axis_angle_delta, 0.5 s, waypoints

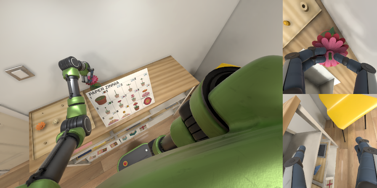R 201 -598 800, 37 -68 -63, -92 -20 -33, 126, tips 0 -75 146, 12 74 147, -12 74 147. L 739 46 1021, 4 -1 -100, 75 -66 4, 16, tips 0 17 129, 12 -17 131, -12 -16 131. Base. Camera 94 -34 1659, 46 -25 -85, -48 -88 0

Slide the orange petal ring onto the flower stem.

right position: 0.0 0.0 0.0
left position: 0.0 0.0 1.5; gripper: 2.0; thumb: 0.0 0.2 0.0; index: 0.0 -0.1 -0.1; middle: 0.0 -0.2 0.0
base: 0.0 0.0 0.0
